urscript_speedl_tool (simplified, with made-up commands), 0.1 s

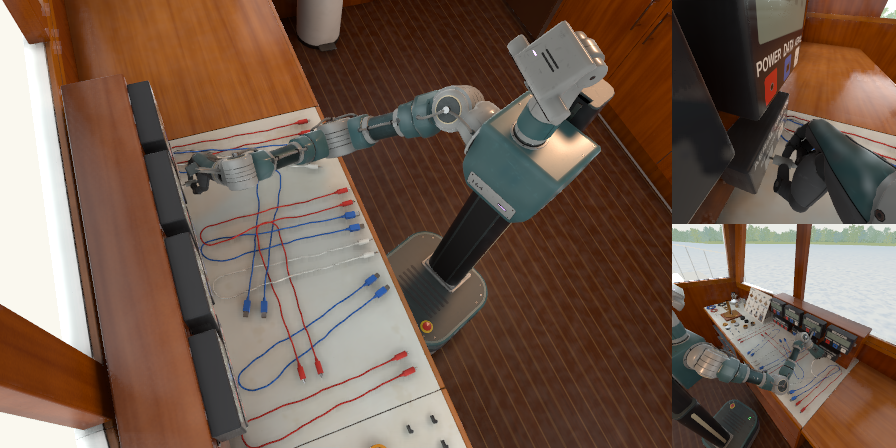R -285 1102 670, -50 85 -18, -35 0 94, 2, tips 17 34 106, 18 58 108, 6 45 63, -10 43 56, -22 42 51. Base. Camera 1985, 7 89 46, 100 -8 0

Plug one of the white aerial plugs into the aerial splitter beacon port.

speedl(in_tool([0.019, -0.009, 0.014, -0.08, 0.06, 0.09]), a=5)
rq_move(255)
set_thumb([0.007, 0.042, -0.040])
set_index([0.015, -0.035, -0.044])
set_middle([0.000, 0.000, 0.000])
set_ring([0.001, 0.010, 0.000])
set_little([0.000, 0.000, 0.000])
set_base([-0.001, 0.000, -0.01])
